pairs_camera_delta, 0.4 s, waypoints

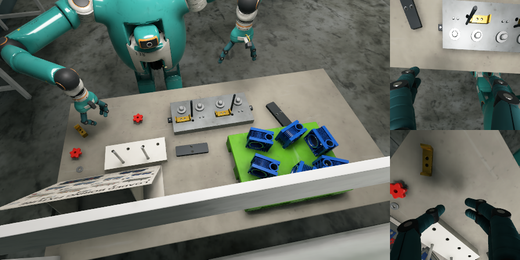R -419 -53 868, 2 49 87, 50 -76 42, 37, tips 0 -28 145, 12 26 146, -12 27 147. L 184 -314 873, 2 50 87, -99 16 -7, 126, tips 0 75 145, 12 -74 147, -12 -74 147. Base. Camera 822, -1 -50 -87

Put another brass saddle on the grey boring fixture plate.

R: position x=-118 y=+36 z=+42 rotation rx=+0.3 ry=+6.7 rz=+10.8 grip=-1 thumb thumb_x=+0 thumb_y=+1 thumb_z=+0 index index_x=+0 index_y=+0 index_z=+0 middle middle_x=+0 middle_y=+1 middle_z=+0 | L: position x=+0 y=+0 z=+0 rotation rx=+0.0 ry=+0.1 rz=+0.0 | base forward=+0 left=+0 turn_left=+0.0
